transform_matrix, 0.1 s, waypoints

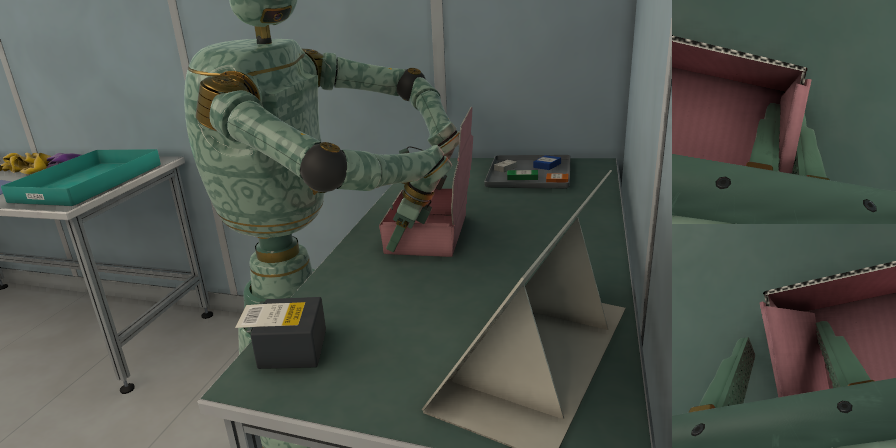R 391 -127 37, -46 -1 -89, -2 100 0, 56. L 388 118 29, -44 0 -90, -1 100 0, 9. Base. Camera 726 -1304 595, -35 86 -38, 94 33 -12
right matrix: -0.890 -0.018 -0.456 0.391 -0.016 1.000 -0.008 -0.127 0.456 0.000 -0.890 0.037; gripper: 0.056
left matrix: -0.900 -0.006 -0.436 0.388 -0.006 1.000 -0.001 0.118 0.436 0.001 -0.900 0.029; gripper: 0.009
base: 0.000 0.000 0.000

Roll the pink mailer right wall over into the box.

right matrix: -0.887 -0.020 -0.462 0.392 -0.015 1.000 -0.015 -0.128 0.462 -0.007 -0.887 0.035
left matrix: -0.892 -0.005 -0.451 0.387 -0.006 1.000 0.000 0.118 0.451 0.003 -0.892 0.021; gripper: 0.007
base: 0.000 0.000 0.001
